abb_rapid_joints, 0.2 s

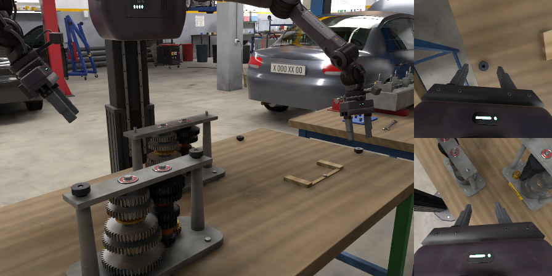R joints 73 93 -90 111 -53 22 -141, 405 -328 246, 18 54 -82, 95 -31 0, 53. L joints 70 63 -120 49 -27 24 -95, 494 600 62, 29 -5 -96, -18 -98 0, 67. Torso joints 851. Base. Camera 1292 -513 439, -82 50 -29, 53 85 -1
T_ROB_R: MoveAbsJ [73.1,92.7,-90.1,111.0,-52.5,22.4,-141.3], vmax, fine, tool0;
T_ROB_R: g_MoveTo 53.5;
T_ROB_L: MoveAbsJ [70.0,62.6,-120.3,48.9,-26.8,23.9,-95.4], vmax, fine, tool0;
T_ROB_L: g_MoveTo 66.5;
Set_torso [850.9];
Set_base [0.0,0.0,0.0];

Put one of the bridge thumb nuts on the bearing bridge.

T_ROB_L: MoveAbsJ [69.2,61.9,-120.0,48.1,-26.3,24.0,-94.9], vmax, fine, tool0;
Set_base [-0.1,0.1,0.0];
